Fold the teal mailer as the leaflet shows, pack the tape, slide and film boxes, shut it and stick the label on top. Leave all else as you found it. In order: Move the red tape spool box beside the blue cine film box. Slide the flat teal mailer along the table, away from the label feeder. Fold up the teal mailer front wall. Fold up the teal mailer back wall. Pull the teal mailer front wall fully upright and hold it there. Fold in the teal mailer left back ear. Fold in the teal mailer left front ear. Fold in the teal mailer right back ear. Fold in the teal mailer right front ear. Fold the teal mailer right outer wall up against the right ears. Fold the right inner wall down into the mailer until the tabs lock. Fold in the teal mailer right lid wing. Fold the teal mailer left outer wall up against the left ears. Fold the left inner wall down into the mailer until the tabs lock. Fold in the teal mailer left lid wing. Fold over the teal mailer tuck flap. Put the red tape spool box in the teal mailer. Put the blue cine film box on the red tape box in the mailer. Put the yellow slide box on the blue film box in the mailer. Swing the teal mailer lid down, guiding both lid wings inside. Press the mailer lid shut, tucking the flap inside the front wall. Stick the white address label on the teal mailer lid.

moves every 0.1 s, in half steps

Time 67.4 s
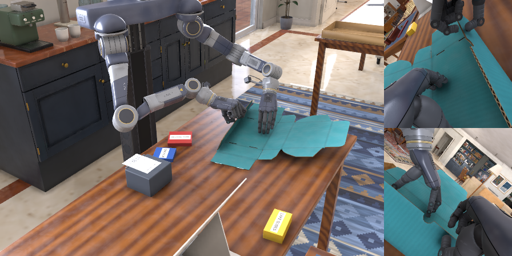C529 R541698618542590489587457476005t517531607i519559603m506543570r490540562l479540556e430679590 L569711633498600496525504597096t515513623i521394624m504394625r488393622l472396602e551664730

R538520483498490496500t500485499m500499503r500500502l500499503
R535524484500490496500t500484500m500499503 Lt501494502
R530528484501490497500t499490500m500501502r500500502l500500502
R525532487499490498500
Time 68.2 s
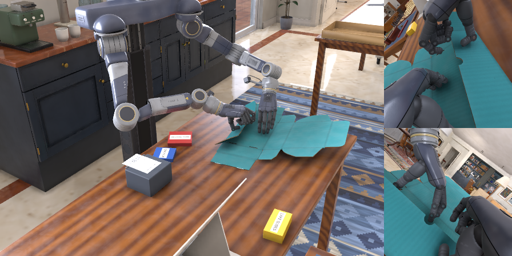C529 R549704615548588494587452488026t516518606i517574607m506544574r490540566l479539560e432676587 L569711633498600496525504597096t514512623i521394624m503393625r488393622l472396602e551665729

R519544489499498498500 Lt503495502
R517540490 Lm500494501
Rt503496499
hold
R518532492500502500500 Lt504495502
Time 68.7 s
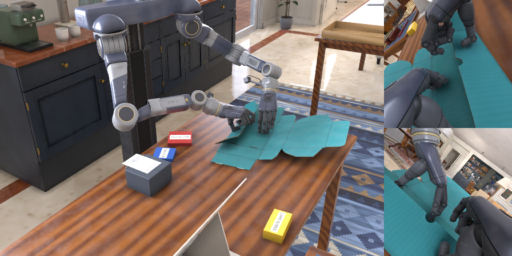C529 R549705615548587494587452489024t517520605i517574607m506544574r490540566l479539560e432676587 L569711633498600496524504597096t514512623i521394624m503394625r488393622l472396602e551665729

R506512495500514504500t503495500 Lm501494501
R488488499501524508500e506514517
R466470511504522514500e503504507 Lm500493500
R448458521507516521500e511490495
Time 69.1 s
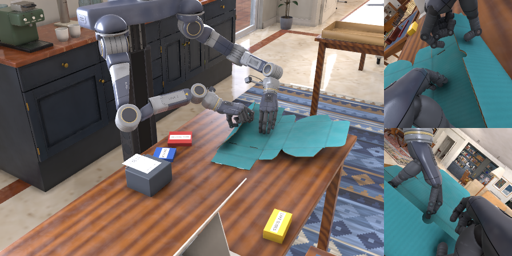C529 R545701616541591490588458478027t520517606i517574607m506544574r490540566l479539560e433678588 L570711633498600496524504597096t517512623i521394624m506393625r488393622l472396602e551665730

R450450525510510537500e547464479 Lm498494500
R460446527515502552500e583438469
R469448529516498554500t500499498 Lm499499502
R478456525513498547500t497501499 Lt501494502m499501502
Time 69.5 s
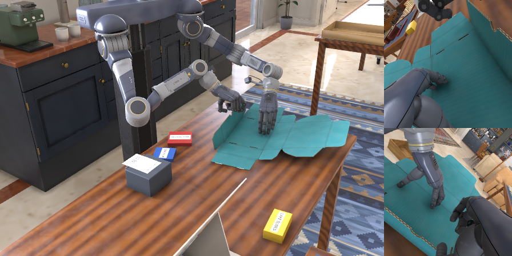C529 R535689621510599497595489472027t520517606i517574607m506544574r490540566l479539560e446668584 L570711633498600497524503597096t516513623i521394624m504388624r488393622l472396602e551664729

R487474515509500529500t497502500 Lm499502503
Lm499503503
R501504497501500502500t499501500 Lt500494502m499504503
Rt499500500 Lt500493502m499505503
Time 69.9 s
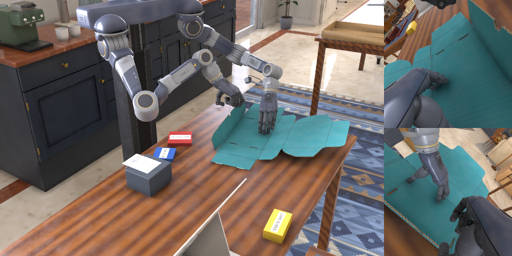C529 R532685624498600501596502472025t517519606i517574607m506544574r490540566l479539560e452664584 L569711633498600497524503597096t516513623i521394624m504389624r488393622l472396602e551664729

Rt499500500 Lm499506503
Lm499507503
R504506498 Lm499508503
Lt500492502m499509503
Lt500491502m500509503
Lt500490503m500510504
Lm500511504
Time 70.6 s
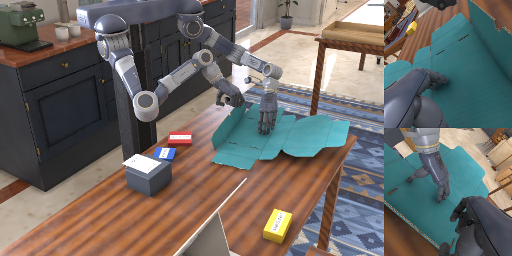C529 R532685624498600501596502472025t516519606i517574607m506544574r490540566l479539560e452664584 L569711633498600497525504597096t515515622i521394624m504390624r488393622l472396602e551664729

Lt500489503
Lt500489503m500512503
Rt500499502i500502504m500500502 Lt500488503m500513503
Rt502494510i500510512m499501515r499499506l500499502 Lm500514504
Rt501484516i502521516m498519538r499503529l502496516 Lt500487504m500514504
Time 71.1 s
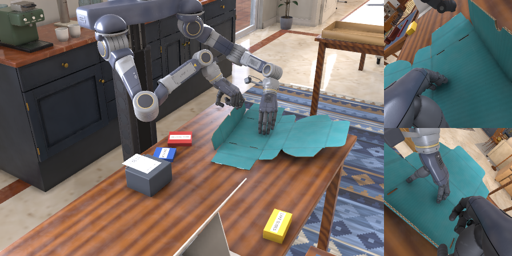C529 R532685624498600501596502472033t517515614i516582617m506544585r490539571l479538562e452664584 L569711633498600497524504597096t515515622i521394624m504390624r488393622l472396602e551664729

Rt499475514i503526511m498543546r497534552l498515541 Lt500486504m500515504
Rt498477506i504515504m499552531r497558546l493550543 Lt500486504m500516504
Rm500538510r497554522l492562523 Lt500486504m500517504
Rt499494498i502502499m500521500r501533503l494545501
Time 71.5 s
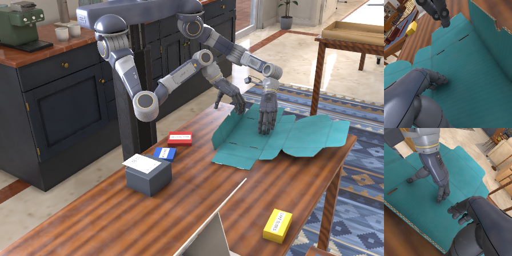C529 R532685624498600501596502472094t516489623i520599626m504598625r486596623l472591608e452664584 L569711633498600497525504597096t515514622i521394624m504390624r488393622l472396602e551664729

Rt499498499m500511499r501516498l499521493 Lt500485504m500518504
Rm500506500l500508496 Lm501519504
R502506499 L501544506
R505528506l500503498 L502522510m501520504e510488498
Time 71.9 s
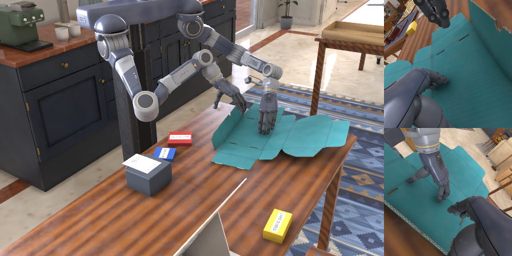C529 R532686624498600501596502472096t515488623i521601626m504606625r488607622l472603603e452664584 L569711633498600497525503597096t516513623i521394624m504390624r488393622l472396602e551664729

R511554515 L507494515t499484504m500521504
R512570521 L528468527503496501500m500522504
R509574525e495520518 L551452545496490500500t499498500
R504572524 L571458564485484500500t500510498m500492499
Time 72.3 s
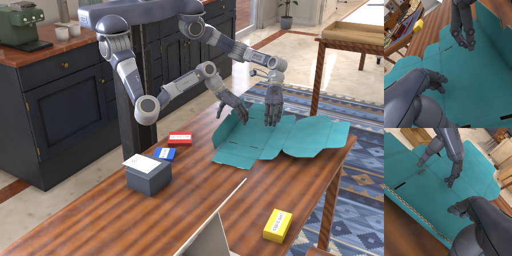C529 R535701628497600501596503472096t515488623i521601626m504606625r488607622l473601604e451669587 L578704640497600495520505598083t515500626i521394624m504411629r488393622l472396602e552661733

R502570519 L587482575478480501500t500512497m500485497e471508544
R500558511 L597498579476478500500t500510498m500486497e470514536
R502544504 L602502579476478500500m500492498e475514522
R500536500 L599504578476478500500e482510513
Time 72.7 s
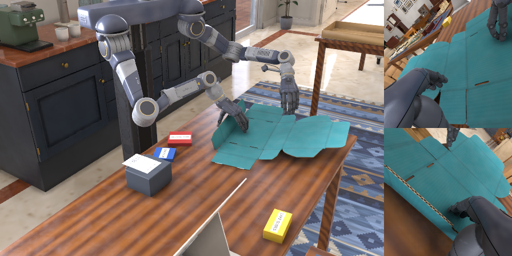C529 R536710630499600501596501472096t515488623i521602626m504604624r488607622l473601604e449673590 L599702656499597477504523597096t515512623i521394624m504394626r488393622l472396602e545664741

R496536500 L594502576476478500500e492506506
R494536501m500503501 L582504564479480498500e500502500
Ri500505498m501503502 L566504549484486498500
Ri500506498m501503503 L539504528491492500500
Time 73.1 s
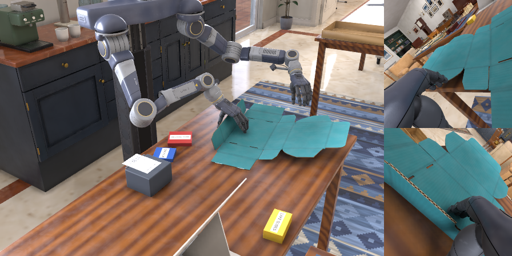C529 R536711630503600499596497472096t515488623i521602625m503605623r488607622l473601604e447674591 L615702669503593463492538592096t515512623i521394624m504394625r488393622l472396602e545665741

L515504509
Ri501506498
Ri500501499m501505503
Ri500499500
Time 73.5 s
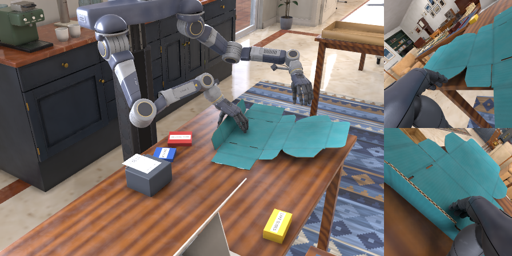C529 R536711630504600499596496472096t515488623i521607623m503604624r488607622l472602604e447674591 L616702670504593462491538592096t515512623i521394624m504394625r488393622l472396602e545665741

Ri500498501m502506503
hold
Rm502507502 L503506497
hold
